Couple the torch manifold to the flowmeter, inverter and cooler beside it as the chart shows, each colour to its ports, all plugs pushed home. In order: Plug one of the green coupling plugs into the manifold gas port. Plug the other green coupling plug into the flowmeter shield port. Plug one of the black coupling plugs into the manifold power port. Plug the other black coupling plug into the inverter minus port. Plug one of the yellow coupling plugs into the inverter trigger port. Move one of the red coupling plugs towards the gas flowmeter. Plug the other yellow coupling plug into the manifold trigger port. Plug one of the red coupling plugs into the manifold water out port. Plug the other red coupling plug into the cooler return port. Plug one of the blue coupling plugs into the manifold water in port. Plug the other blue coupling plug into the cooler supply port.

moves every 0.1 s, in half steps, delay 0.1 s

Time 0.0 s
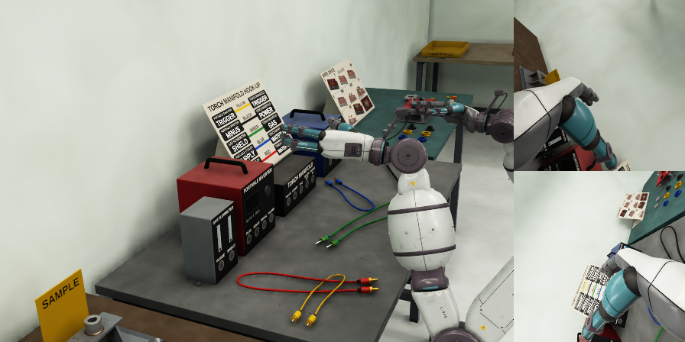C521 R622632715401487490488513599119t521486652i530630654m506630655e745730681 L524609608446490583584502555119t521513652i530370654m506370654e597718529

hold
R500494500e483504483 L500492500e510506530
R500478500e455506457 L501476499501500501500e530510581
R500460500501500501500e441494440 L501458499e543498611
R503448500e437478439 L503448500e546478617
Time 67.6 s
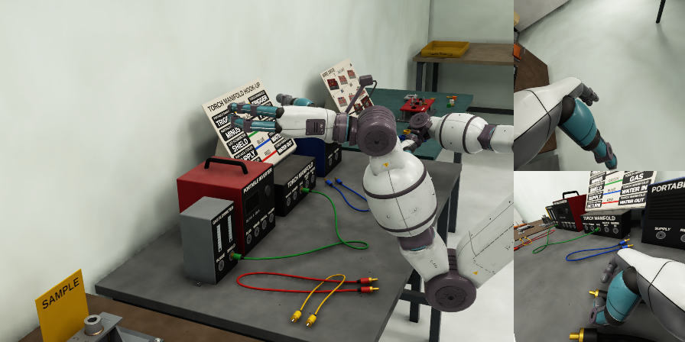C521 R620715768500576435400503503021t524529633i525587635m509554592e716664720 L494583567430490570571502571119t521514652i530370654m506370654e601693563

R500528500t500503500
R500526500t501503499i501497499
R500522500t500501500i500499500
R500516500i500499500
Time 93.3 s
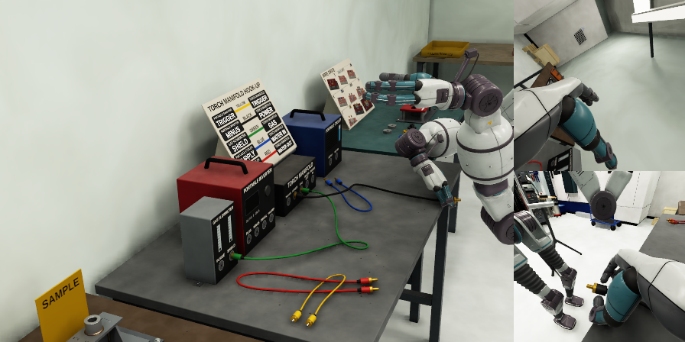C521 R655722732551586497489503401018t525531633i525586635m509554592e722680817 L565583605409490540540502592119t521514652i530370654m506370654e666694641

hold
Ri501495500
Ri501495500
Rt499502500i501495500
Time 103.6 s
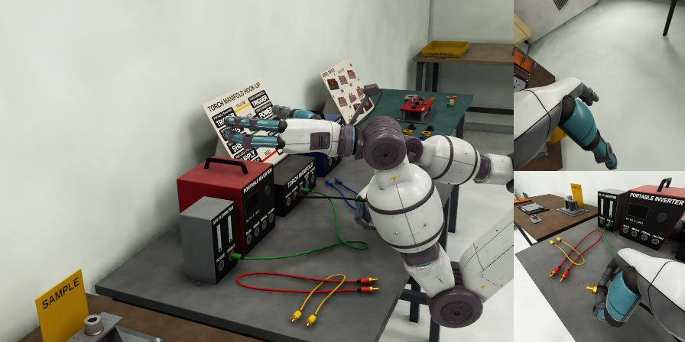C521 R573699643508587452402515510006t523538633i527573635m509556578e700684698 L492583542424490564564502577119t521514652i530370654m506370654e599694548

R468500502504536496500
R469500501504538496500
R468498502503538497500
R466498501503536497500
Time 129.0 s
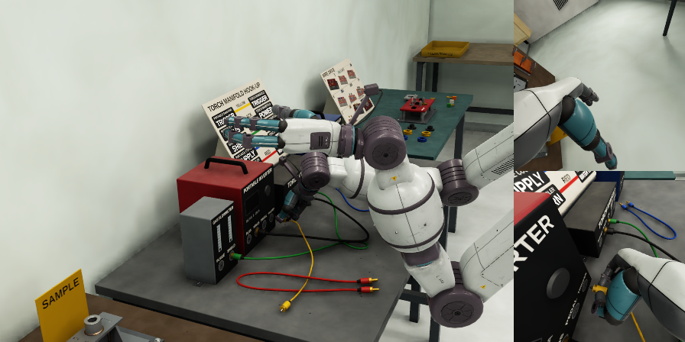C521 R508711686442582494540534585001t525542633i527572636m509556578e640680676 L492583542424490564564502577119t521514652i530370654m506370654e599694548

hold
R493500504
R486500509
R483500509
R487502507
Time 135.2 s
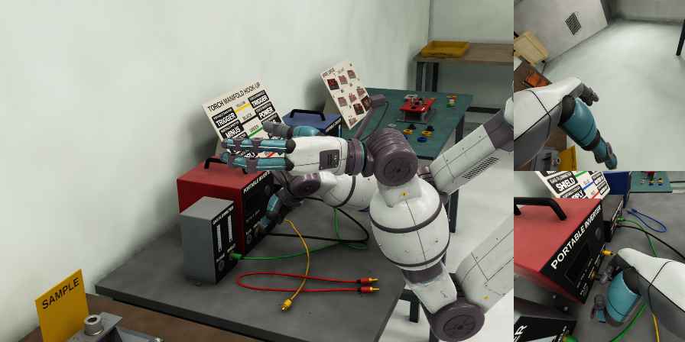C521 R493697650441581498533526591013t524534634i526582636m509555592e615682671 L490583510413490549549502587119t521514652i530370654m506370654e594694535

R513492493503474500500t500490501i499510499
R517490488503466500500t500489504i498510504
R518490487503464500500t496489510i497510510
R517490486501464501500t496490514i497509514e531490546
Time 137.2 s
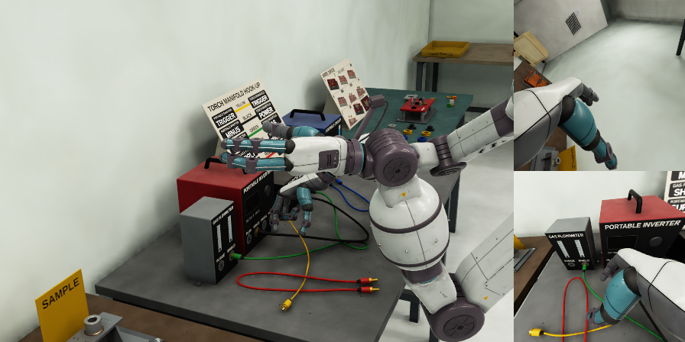C521 R511690633478582447421517559048t521511653i521604654m509555592e640668707 L490583511413490549549502587119t521514652i530370654m506370654e594694535

R514502486499464501500
R512498484500462503500
R512500484500462503500
R514502483499464501500
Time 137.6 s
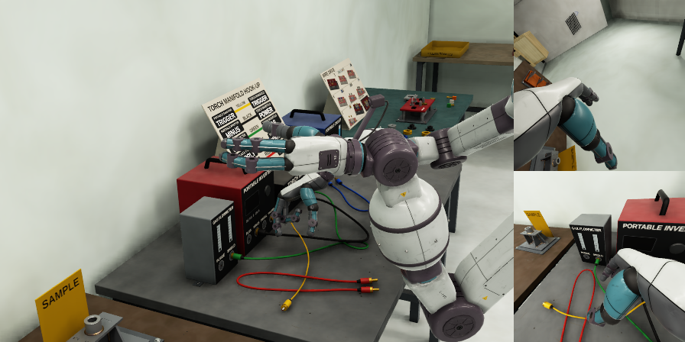C521 R515690629494582443406514531048t521511653i521604654m509555592e641663712 L490583510413490549549502587119t521514652i530370654m506370654e594694535

R514502483497464503500
R515502484497464503500
R515504484499462501500
R514504483499462501500
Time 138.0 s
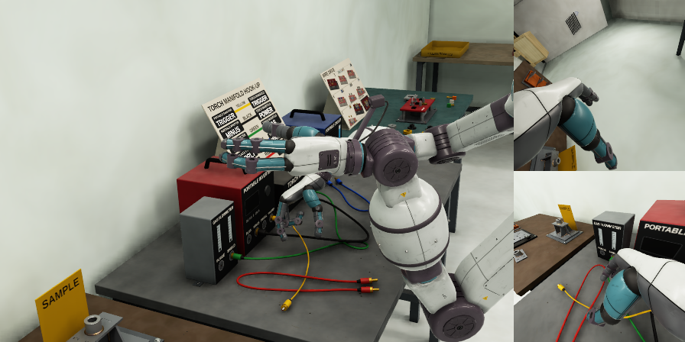C521 R518690625506582443401513508048t521511653i521604654m509555592e640661713 L490583510413490549549502587119t521514652i530370654m506370654e594694535

R514504483499464501500
R515506484497464503500
R515506484497464503500
R515506484497464500500
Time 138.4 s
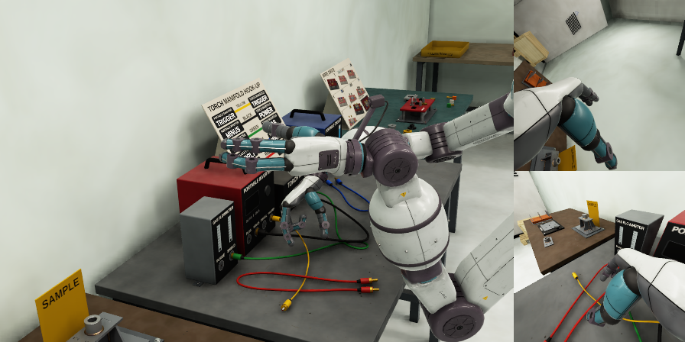C521 R523691621520582446403511480048t521511653i521604654m509555592e637660712 L490583510413490549549502587119t521514652i530370654m506370654e594694535

R515506481497462500500
R517510483499462501500e473498485
R517510483499464501500
R515510484499464501500
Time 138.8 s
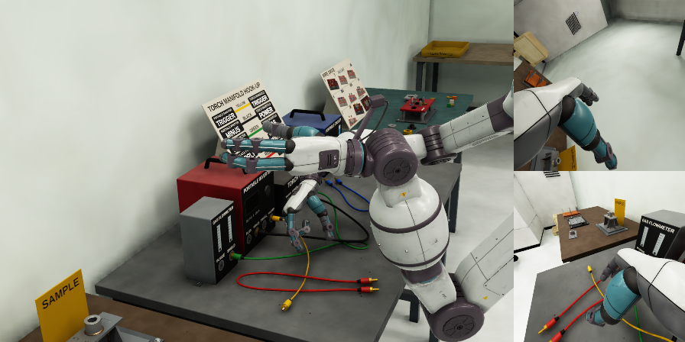C521 R527693618533581453412509454048t521511653i521604654m509555592e632660709 L490583510413490549549502587119t521514652i530370654m506370654e594694535

R518512484497464500500
R518512484497464500500
R518512484499464501500
R518514484499464501500
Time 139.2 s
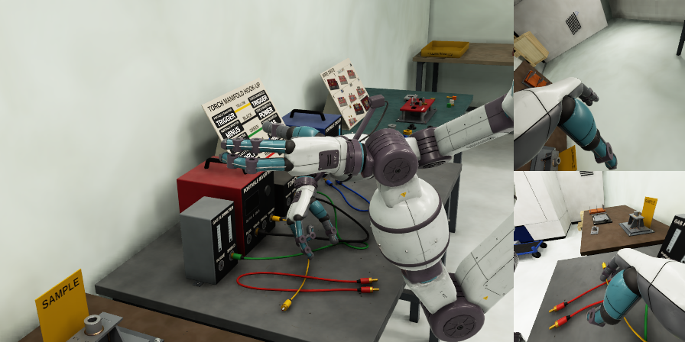C521 R532696614545581463430507429048t521511653i521604654m509555592e624662703 L490583510413490549549502587119t521514652i530370654m506370654e594694535

R518514484497464500500
R519514483499462499500
R520516485500462500500
R520518485499464501500
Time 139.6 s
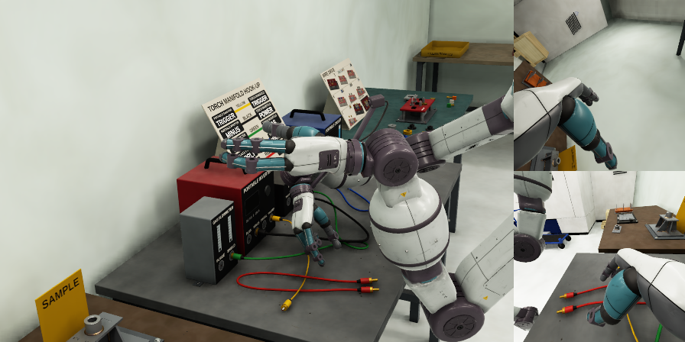C521 R536699611553581476452505412048t521511653i521604654m509555592e617663697 L490583510413490549549502587119t521514652i530370654m506370654e594694535

R520518485497464500500
R521516487499464499500
R521518487499466499500e470496474
R520520488499470499500
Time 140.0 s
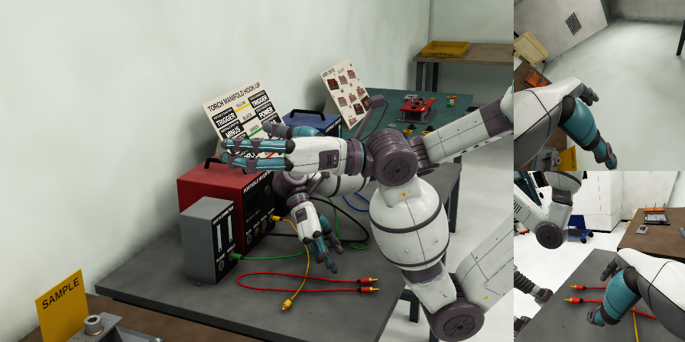C521 R541703609558581489478503403048t521511653i521604654m509555592e612663691 L490583510413490549549502587119t521514652i530370654m506370654e594694535

R522522488500482500500
R527524490500494500500
R520516494
hold
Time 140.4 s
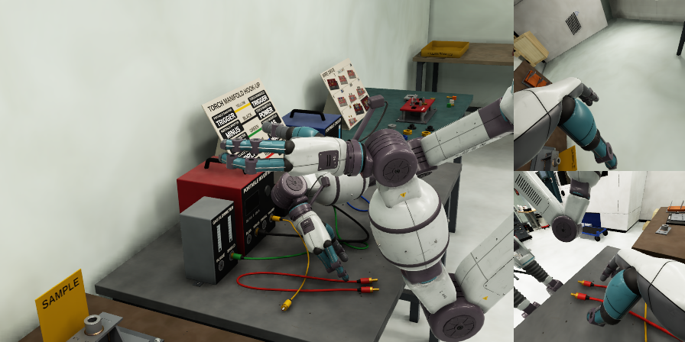C521 R546707607559581495489503401048t521511653i521604654m509555592e611665689 L490583510413490549549502587119t521514652i530370654m506370654e594694535

hold
hold
hold
hold
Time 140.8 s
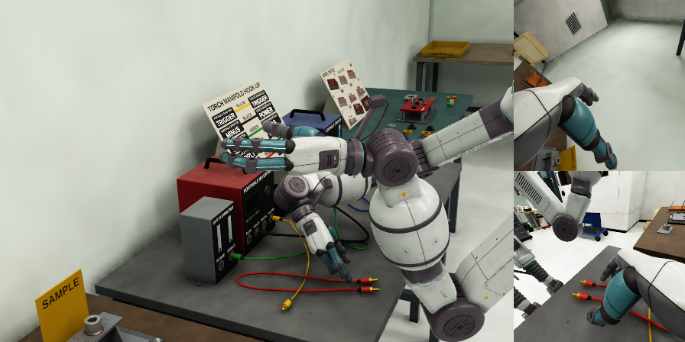C521 R546708607559581495488503401048t521511653i521604654m509555592e612665689 L490583510413490549549502587119t521514652i530370654m506370654e594694535

R516498507500498500500
R531498514
R541504518500496497500
R543510516
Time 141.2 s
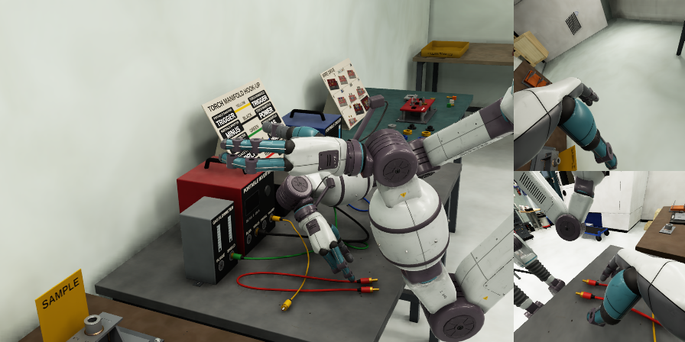C521 R550708608559581496489503401048t521511653i521604654m509555592e614665691 L490583510413490549549502587119t521514652i530370654m506370654e594694535

R536522515500496497500
R526532511500494497500
R514532505
R504526501500498497500
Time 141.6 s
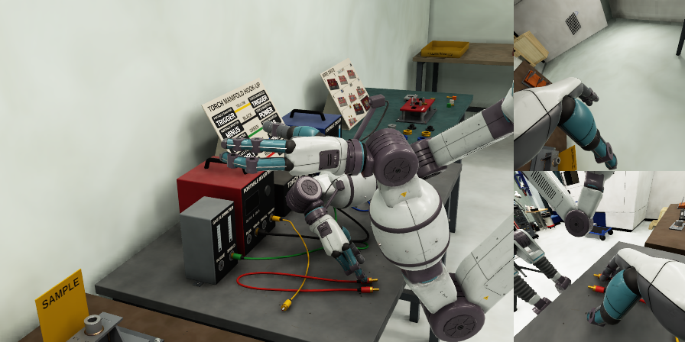C521 R558713612560580498493503400048t521511653i521604654m509555592e620668694 L490583510413490549549502587119t521514652i530370654m506370654e594694535

R500514497
R500504492
R500500480
R498502473
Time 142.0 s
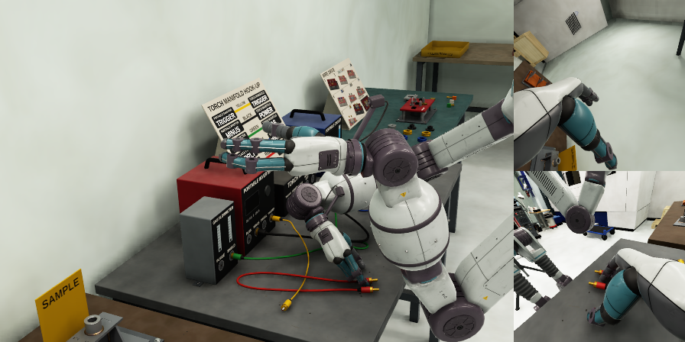C521 R558715611561579498494503400048t521511653i521604654m509555592e620668693 L490583510413490549549502587119t521514652i530370654m506370654e594694535

R498500470
R498498476
R498496487
R499492499e496492504
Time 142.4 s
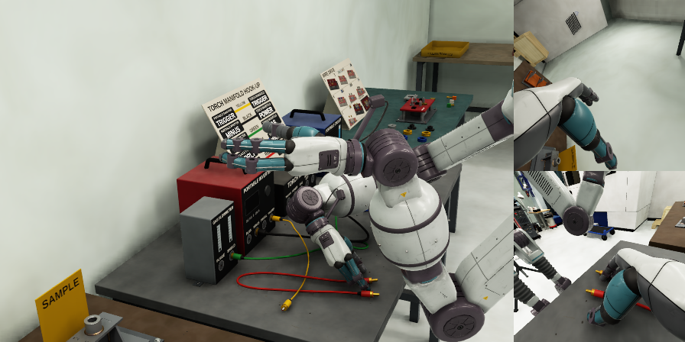C521 R558715605561579499494503400048t521511653i521604654m509555592e618670690 L490583510413490549549502587119t521514652i530370654m506370654e594694535

hold
hold
hold
R500500500
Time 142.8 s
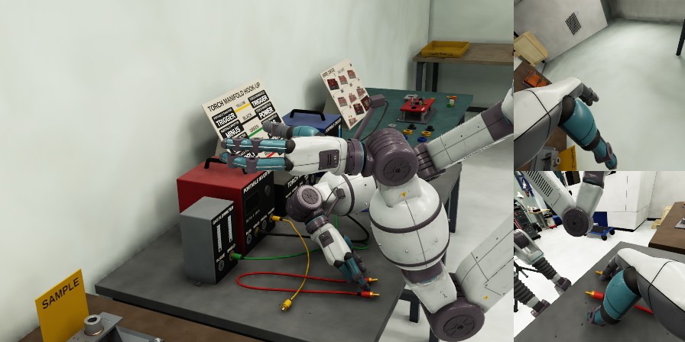C521 R558714605561579498494503400048t521511653i521604654m509555592e617669691 L490583511413490549549502587119t521514652i530370654m506370654e594694535

Rt500501499i500498497
R503500500t501505494i501494492
Rt502509486i502492486
R504500501t503510481i503491484
